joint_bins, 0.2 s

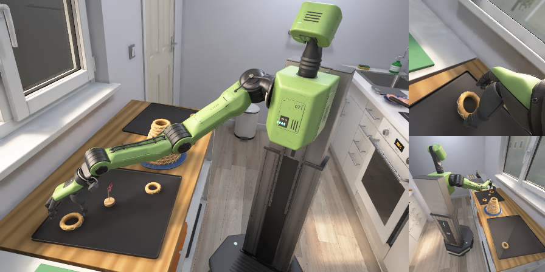R joints 49 26 43 -61 30, 674 -484 48, 2 0 -100, 71 -71 1, 82, tips 15 -2 125, 21 96 125, 4 95 125, -13 96 122. Torso joints 721. Base. Camera 996 226 758, -73 -47 -49, -57 82 7

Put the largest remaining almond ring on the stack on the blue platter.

128 128 127 129 128 219 128 128 128 128 128 128 128 128 128 128 128 128 128 128 128 128
